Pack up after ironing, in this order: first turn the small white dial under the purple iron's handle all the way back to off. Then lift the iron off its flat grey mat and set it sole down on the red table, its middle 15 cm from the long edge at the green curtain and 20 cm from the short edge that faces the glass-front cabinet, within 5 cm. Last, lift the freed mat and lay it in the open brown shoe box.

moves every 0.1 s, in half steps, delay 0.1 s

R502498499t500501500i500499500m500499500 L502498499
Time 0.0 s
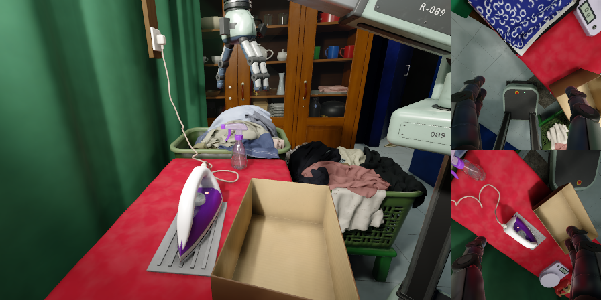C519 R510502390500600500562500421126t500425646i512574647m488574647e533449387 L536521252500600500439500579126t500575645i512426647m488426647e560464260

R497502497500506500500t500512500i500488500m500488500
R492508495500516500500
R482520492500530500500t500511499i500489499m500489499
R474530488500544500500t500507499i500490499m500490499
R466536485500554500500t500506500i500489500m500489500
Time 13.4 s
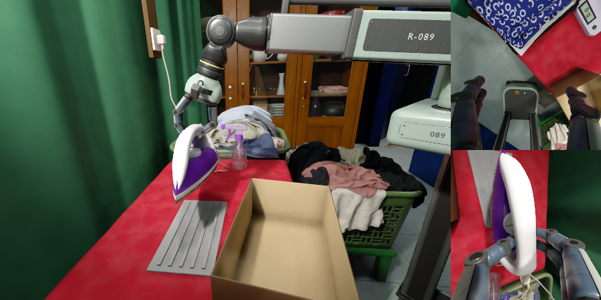C519 R478529395463593505408463512024t500478645i512520646m488520647e526474388 L536521252500600500439500579126t500575645i512426647m488426647e560464260

R481400603
R481406608
R481414614
R482428622
R482444629
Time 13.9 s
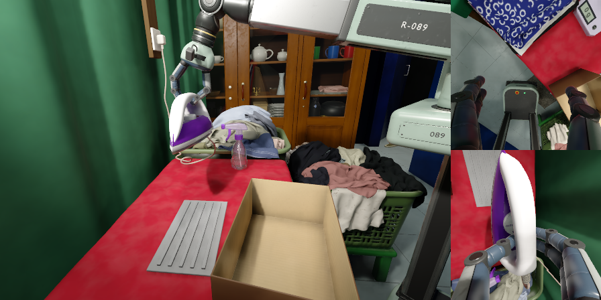C519 R473510417463593505408463512024t500478645i512520646m488520647e520458407 L536521252500600500439500579126t500575645i512426647m488426647e560464260

R482460633
R483478635
R484496632
R487518618
R489542596
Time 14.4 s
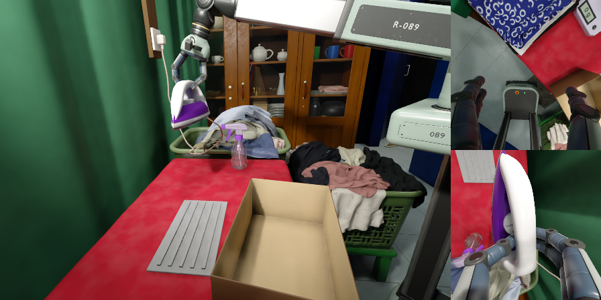C519 R469504444463593505408463512024t500478645i512520646m488520647e514453431 L536521252500600500439500579126t500575645i512426647m488426647e560464260

R495570566
R498600539
R501618519
R502628506
R502626495
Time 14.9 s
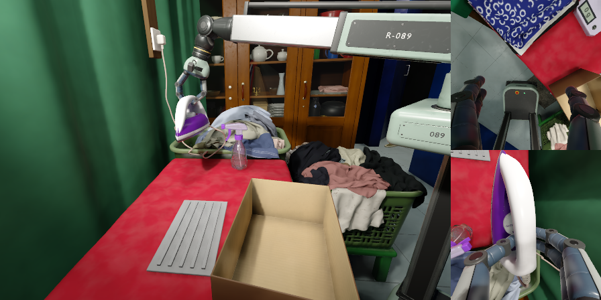C519 R467521459463593505408463512024t500478645i512520646m488520647e512467443 L536521252500600500439500579126t500575645i512426647m488426647e560464260

R503616484
R500602472
R498586462
R498566460
R499546464
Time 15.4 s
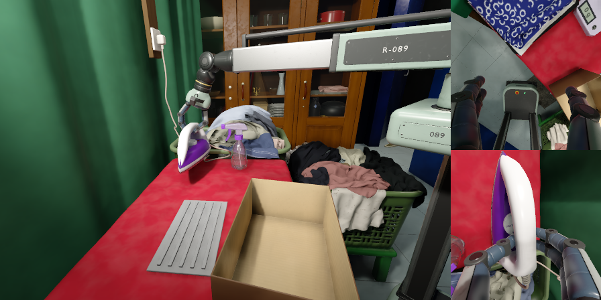C519 R467546456463593505408463512024t500478645i512520646m488520646e512488440 L536521252500600500439500579126t500575645i512426647m488426647e560464260

R501526474
hold
hold
hold
R504492499
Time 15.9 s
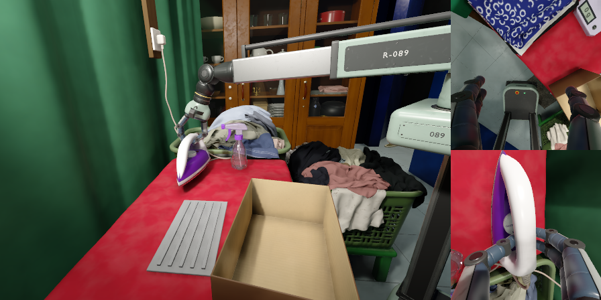C519 R466554451463593505408463512024t500478645i512520646m488520647e512495436 L536521252500600500439500579126t500575645i512426647m488426647e560464260

hold
hold
hold
hold
R504490499
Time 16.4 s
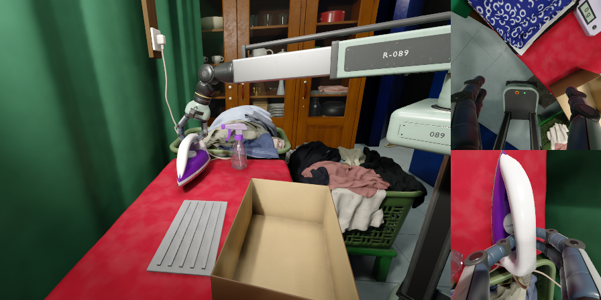C519 R466554451463593505408463512024t500478645i512520646m488520647e512495436 L536521252500600500439500579126t500575645i512426647m488426647e560464260

hold
hold
R502502495
R502514493
R501524491
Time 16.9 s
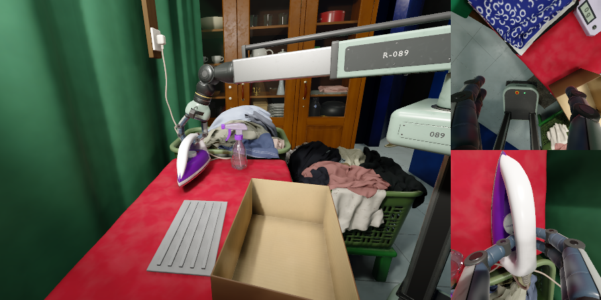C519 R466554451463593505408463512024t500478645i512520646m488520646e512495436 L536521252500600500439500579126t500575645i512426647m488426647e560464260

R502526493
R502520495
R503516497
hold
hold
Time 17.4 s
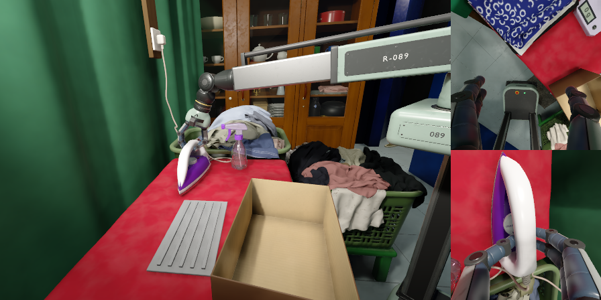C519 R466561450463593505408463512024t500478645i512520646m488520646e512500435 L536521252500600500439500579126t500575645i512426647m488426647e560464260

hold
hold
R502496499t500515495i500489497m500487496
Rt500502501i500504502m500503502
Rt500476506i500524505m500525505
Rt500457503i500545503m500540503
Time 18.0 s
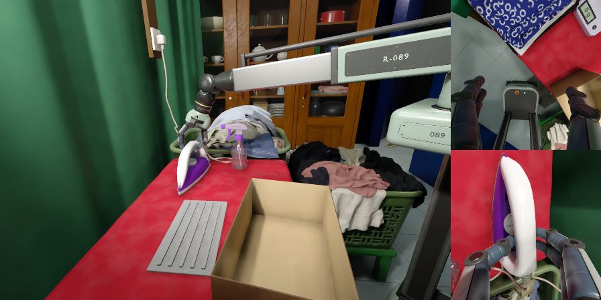C519 R466561450463593505408462512028t500477646i512522647m488521648e511501435 L536521252500600500439500579126t500575645i512426647m488426647e560464260

Rt500454499i500546499m500547498
Rt500469495i500531496m500532496
Rt500485496i500516496m500519496
Rt500492497i500507497
Rt500496499
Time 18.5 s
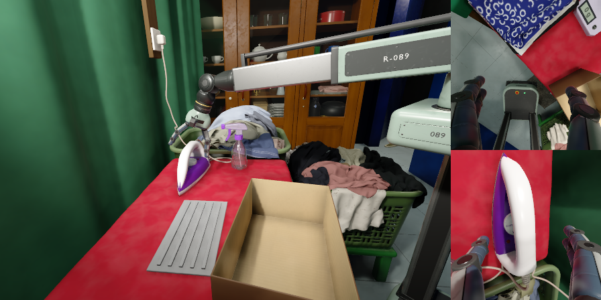C519 R466561450463593505408462512126t500428647i512571648m488572648e511501435 L536521252500600500439500579126t500575645i512426647m488426647e560464260

Rt500496499
R504490499t500511500i500489500m500489500
R507474497i500488500m500489499
R514450497t500511499i500489500m500491499
R519422495t500508499i500490500m500491499
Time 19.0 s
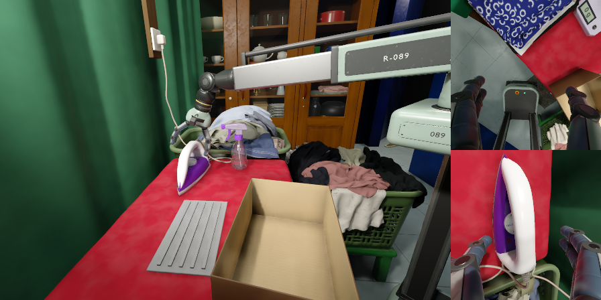C519 R467559449463593505408462512110t500435646i512562647m488563647e512500435 L536521252500600500439500579126t500575645i512426647m488426647e560464260

R523412483499500498500t500507500i500489500m500489500
R524414463498500494500t500506500i500489500m500489500
R523438436498500490500t500506500i500489500m500489500
R520466407498500484500t500507500i500489496m500489497
R517488382499498479500t500507500i500489492m500489493
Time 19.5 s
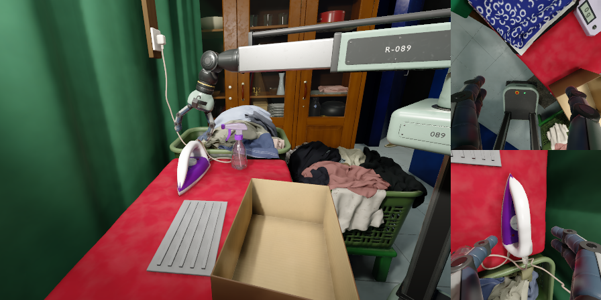C519 R471545445465594504407465512089t500444646i512549647m488550647e515487431 L536521252500600500439500579126t500575645i512426647m488426647e560464260

R516502368498500477500t500508500i500487485m500487487
R514510362498500477500t500509497i500489487m500488486
R515514360496500478500t500509494i500490492m500489491
R514522362496500478500t500509491i500490497m500490496
R515532364496500478500t500511487i500489499m500490499
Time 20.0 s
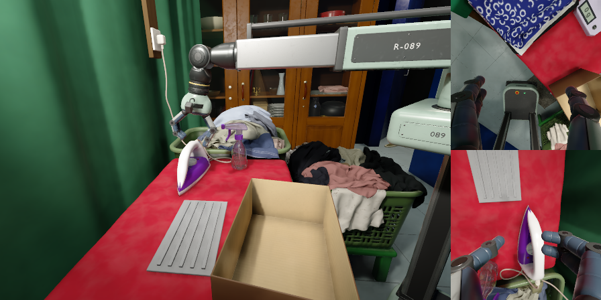C519 R475545416481598503403481512054t500458642i512529631m488529631e511485409 L536521252500600500439500579126t500575645i512426647m488426647e560464260

R514546368497500480500t500511489i500488499m500487499
R514558373498500484500t500509493i500495500m500494500
R513568377499500485500t500506497i500495500m500495500
R514578384498500488500t500505499m500497500
R513580393498500490500t500505500
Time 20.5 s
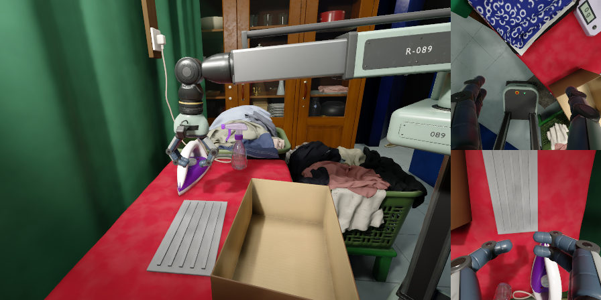C519 R477557389494600501401494513028t500472629i512518631m488518631e507493387 L536521252500600500439500579126t500575645i512426647m488426647e560464260

R511578404498500490500t500508500
R510564419
R507548440498500494500t500506500
R507530461t500502500
R503514480t500502499i500497499m500497499
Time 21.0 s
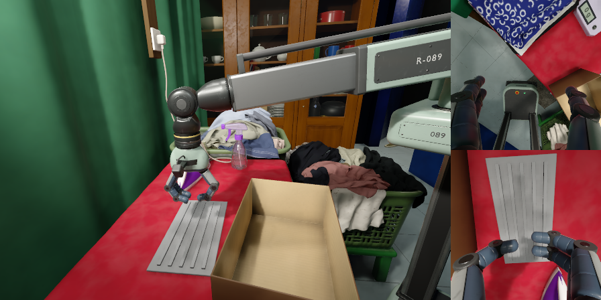C519 R479571371500600501401500513018t500481629i512516631m488516631e505505372 L536521252500600500439500579126t500575645i512426647m488426647e560464260

Rt500502500i500499500m500499500
Rt500503499i500497499m500498499
Rt500501500i500501500m500501500
hold
Rt500500501
hold
R500498500
hold
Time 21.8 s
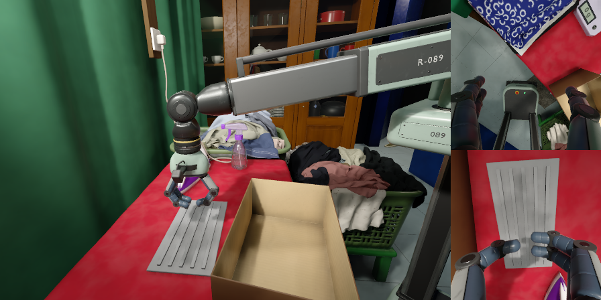C519 R480572370500600500401500513014t500483630i512515630m488515630e505507370 L536521252500600500439500579126t500575645i512426647m488426647e560464260

hold
R500514500
R500532500
R500556500
R500568500
R500568500
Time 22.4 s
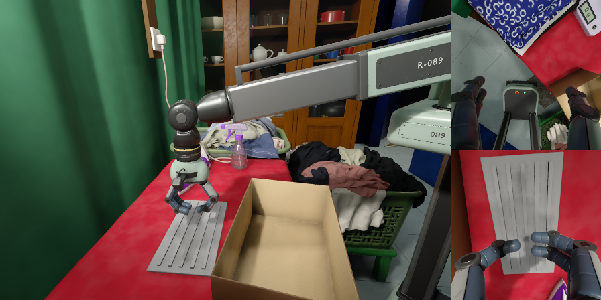C519 R479579370500600500401500513014t500484630i512515630m488515630e504511370 L536521252500600500439500579126t500575645i512426647m488426647e560464260

R500560500
R500544500
R500530500
R502516499
hold
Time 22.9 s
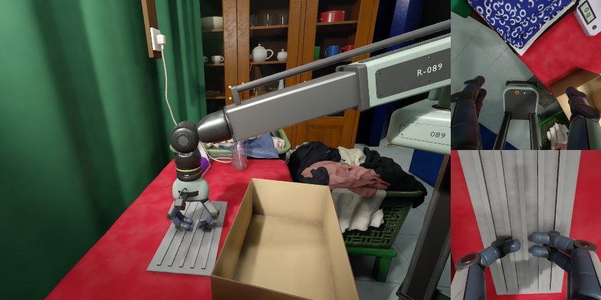C519 R479589370500600500401500513014t500484629i512515630m488515630e504521370 L536521252500600500439500579126t500575645i512426647m488426647e560464260

hold
R502504499i500500501
Rt500499501m500501501
hold
Rt500504501i500496501m500496501
hold
Rt500504500i500495500m500495500
Rt500504500i500495500m500495500
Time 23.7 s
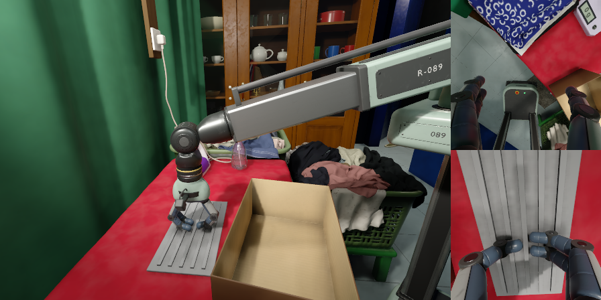C519 R479590370500600500401500513008t500487629i512512631m488512631e504522370 L537521252500600500439500579126t500575645i512426647m488426647e560464260

Ri500495500m500495500
Rt500503500i500495500m500495500
Rt500499500i500499500m500499500
Rt500501499i500498499m500498499
Rt500504497i500497498m500497498
Rt500506496i500496497m500496497
R502498499
R502488499i500495498m500495498
R502476499t500506497
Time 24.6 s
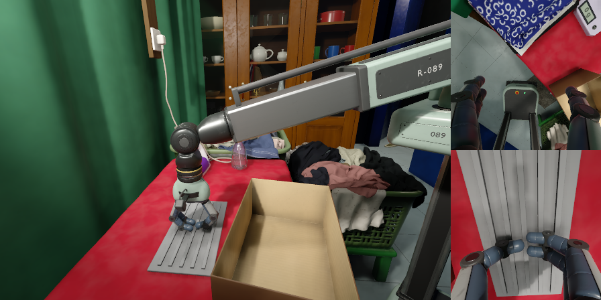C519 R479590370500600500401500513002t500489629i512508630m488509630e504522370 L536521252500600500439500579126t500575645i512426647m488426647e560464260

R500462500
R502444499
R500422500t500507496i500494497m500495497
R500400500
R502384499
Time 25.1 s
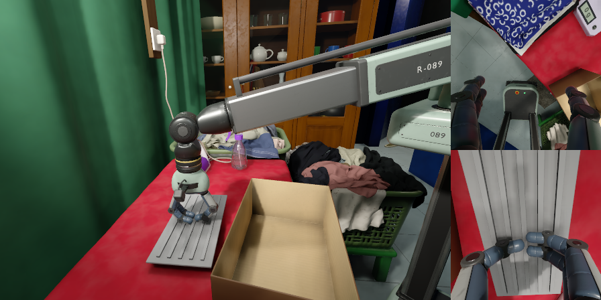C519 R479582370500600500401500513002t500489630i512508631m488508631e504515370 L536521252500600500439500579126t500575645i512426647m488426647e560463260

R502378499
R502382499
R502398499
R502422499
R502448499
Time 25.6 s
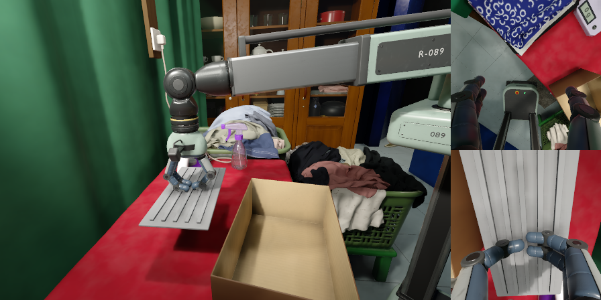C519 R479561370500600500401500513002t500489630i512508631m488508631e505496370 L536521252500600500439500579126t500575645i512426647m488426647e560464260

hold
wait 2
R500496500
hold
R503496497
R514496491
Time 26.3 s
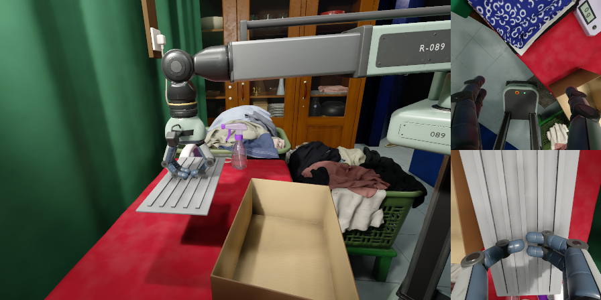C519 R479553370500600500401500513002t500489630i512508631m488508631e505491370 L536521252500600500439500579126t500575645i512426647m488426647e560464260

R530496482500502500500
R553496469500506500500
R574496457500508500500
R595498445500510500500
R609498437500510500500
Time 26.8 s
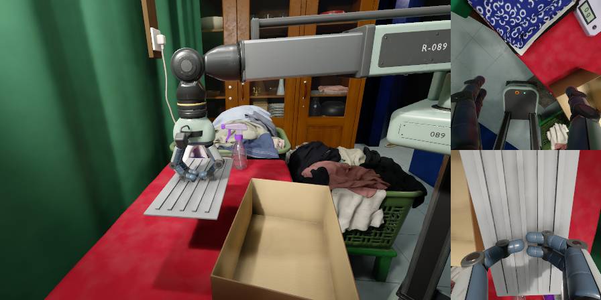C519 R486553366500600500401500515002t500489630i512508631m488508631e511491367 L536521252500600500439500579126t500575645i512426647m488426647e560464260

R616498435500512500500
R618496434500512500500
R618496432499512498500
R618496432499512498500
R609496437499512498500
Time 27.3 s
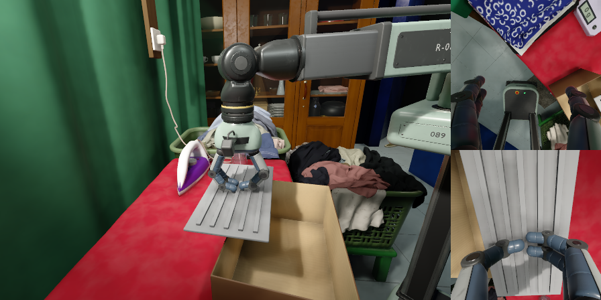C519 R509553353499600500403499523002t500489630i512508631m488508631e535491356 L536521252500600500439500579126t500575645i512426647m488426647e560464260

R595496447500510500500
R574498457500508500500
R553498469
R530498482499504498500
hold
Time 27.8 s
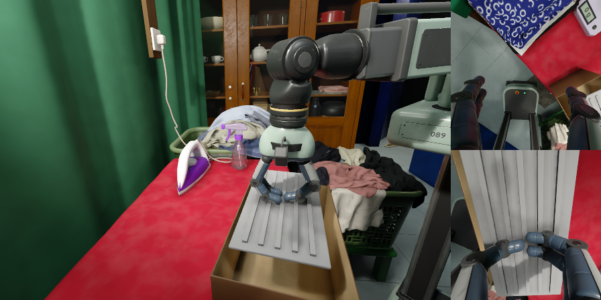C519 R528553342499600500405499530002t500489630i512508631m488508631e552490348 L536521252500600500439500579126t500575645i512426647m488426647e560464260

hold
hold
R502510499
R502526499
R502552499
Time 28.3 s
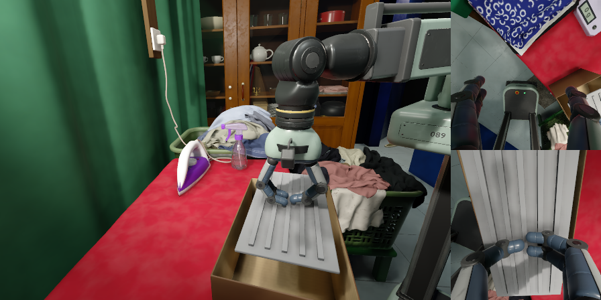C519 R529554341500600500405500531002t500489630i512508631m488508631e553491348 L536521252500600500439500579126t500575645i512426647m488426647e560464260

R500572500
R500588500
R500598500
R502598499
R502592499
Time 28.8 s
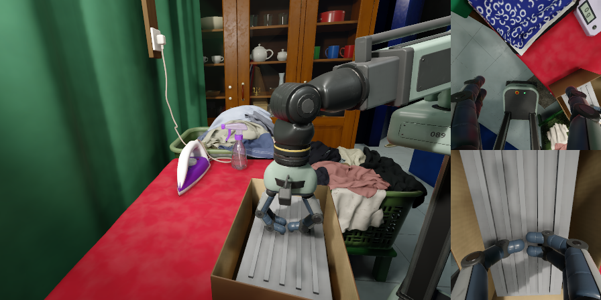C519 R529571341500600500405500531002t500489630i512508631m488508631e553503348 L536521252500600500439500579126t500575645i512426647m488426647e560464260

R502574499
R500556500
R500540500
R500530500
R502526499
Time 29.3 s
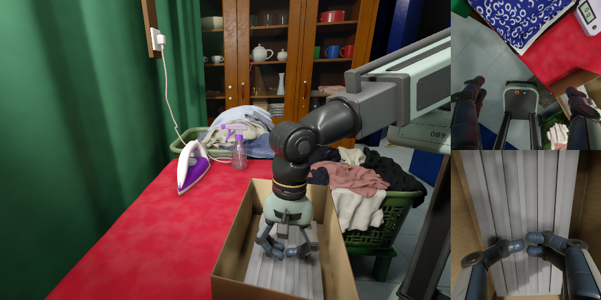C519 R529585341500600500405500531002t500489630i512508631m488508631e552515347 L536521252500600500439500579126t500575645i512426647m488426647e560464260

R502520499
R502512499
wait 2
Rt500506496i500495497m500496498
Rt500502499i500498499m500499499
R500496500t500499500i500501500m500501500
R500492500t500496500i500503500m500504500
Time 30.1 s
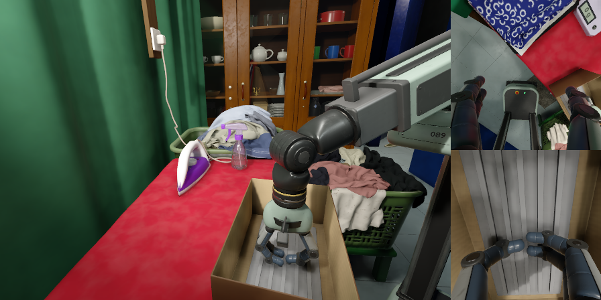C519 R529589341500600500405500531002t500489630i512508631m488508631e552519347 L536521252500600500439500579126t500575645i512426647m488426647e560464260

R500478500t500494500i500506500m500506500
R500460500t500484500i500517500m500516500
R500434500t500479503i500527507m500526507
R502408499t500478508i500524508m500523508
R502386499t500486507
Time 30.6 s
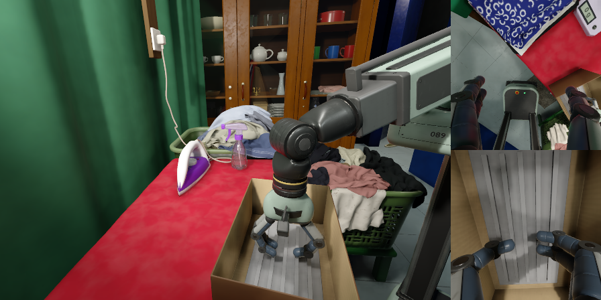C519 R529581341500600500405500531039t500471632i512528635m488528635e552514347 L536521252500600500439500579126t500575645i512426647m488426647e560464260

R502370499i500506502
R500362500
R500362500m500501500
R500372500
R502386499
